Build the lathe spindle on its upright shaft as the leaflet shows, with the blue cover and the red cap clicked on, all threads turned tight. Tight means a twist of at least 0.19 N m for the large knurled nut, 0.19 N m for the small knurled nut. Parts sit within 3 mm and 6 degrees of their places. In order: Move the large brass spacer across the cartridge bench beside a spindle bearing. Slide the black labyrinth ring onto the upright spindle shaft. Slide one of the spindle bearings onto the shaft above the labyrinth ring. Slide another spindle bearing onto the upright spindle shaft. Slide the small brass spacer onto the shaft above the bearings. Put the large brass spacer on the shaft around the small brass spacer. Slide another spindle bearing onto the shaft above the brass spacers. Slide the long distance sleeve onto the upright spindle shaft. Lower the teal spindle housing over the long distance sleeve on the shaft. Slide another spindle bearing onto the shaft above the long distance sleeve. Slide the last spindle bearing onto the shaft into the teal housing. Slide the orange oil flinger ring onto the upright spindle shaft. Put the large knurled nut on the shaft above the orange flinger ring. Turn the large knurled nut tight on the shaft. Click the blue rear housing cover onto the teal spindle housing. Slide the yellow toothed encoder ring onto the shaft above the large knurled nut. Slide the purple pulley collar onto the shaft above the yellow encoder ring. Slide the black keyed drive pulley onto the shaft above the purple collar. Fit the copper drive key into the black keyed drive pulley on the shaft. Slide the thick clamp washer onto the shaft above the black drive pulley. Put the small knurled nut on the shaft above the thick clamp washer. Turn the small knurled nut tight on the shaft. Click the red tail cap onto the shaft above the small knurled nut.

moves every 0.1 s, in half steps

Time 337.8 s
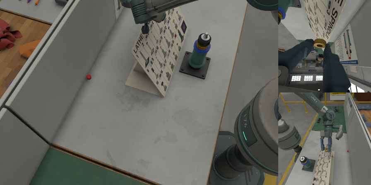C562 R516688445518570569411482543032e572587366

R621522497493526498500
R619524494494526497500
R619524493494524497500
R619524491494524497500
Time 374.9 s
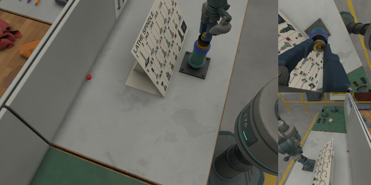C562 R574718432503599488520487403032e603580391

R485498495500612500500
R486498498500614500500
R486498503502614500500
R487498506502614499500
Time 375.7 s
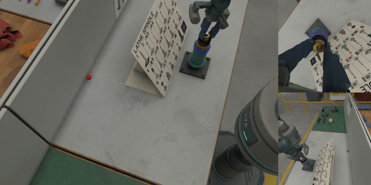C562 R569718437488599499401488493032e605578389

R503498512500612500500
R506498511500606500500
R508498510502600499500
R510498508502592499500
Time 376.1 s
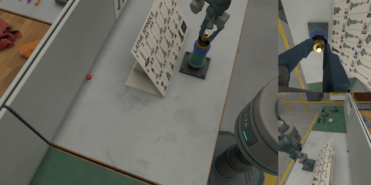C562 R570718440491599508427487567032e605577388

R510498504500578500500
R508496503500566500500
R508496502500552500500
R506496500502538501500
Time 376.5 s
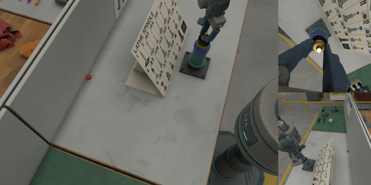C562 R572718441496599511467488594032e604577388

R504498499502520501500
R502498499
hold
hold
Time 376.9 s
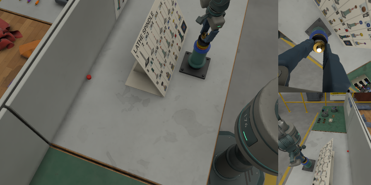C562 R572718441497599512476487596032e604577387

R506498499500526500500
R508498500500550500500
R510498500502550500500
R508498498502538500500
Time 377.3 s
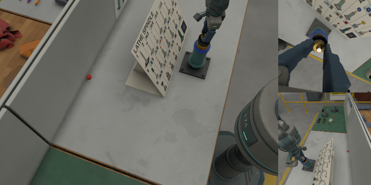C562 R573718441500599513504487599032e603577387

R506498498500522500500
hold
hold
R502498498500502500510
hold
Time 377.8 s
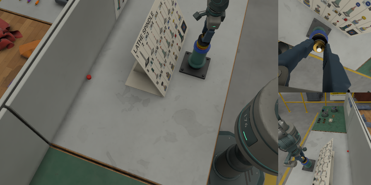C562 R574718441501599512510488599032e603578387

hold
hold
R502498498
R502498500
R503498504
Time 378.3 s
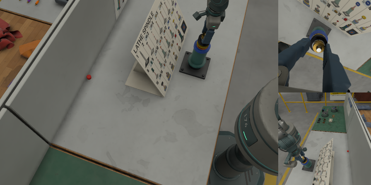C562 R574719441501599512511488599042e603578388

hold
hold
hold
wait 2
R503474496
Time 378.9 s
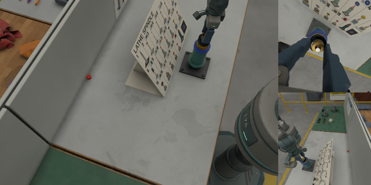C562 R574719442501599512511488599042e603578388

R499450494
R487430490502492502500
R470424488504480503500
R446436488504466504500
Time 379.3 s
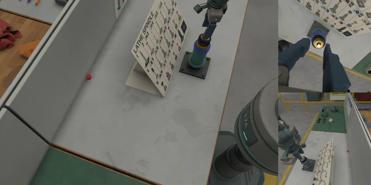C562 R570705440499599514504486599042e607571379

R425452489504452506500
R414462489506446506500
R413466488507446507500
R413468486509446508500
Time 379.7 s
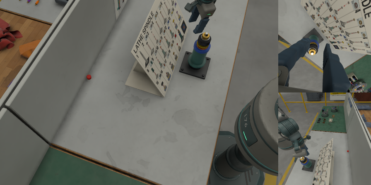C562 R555698439491598516472482594042e604570374

R413470485508446509500
R411474483508446508500
R411478482508446507490
R412480482509446509500
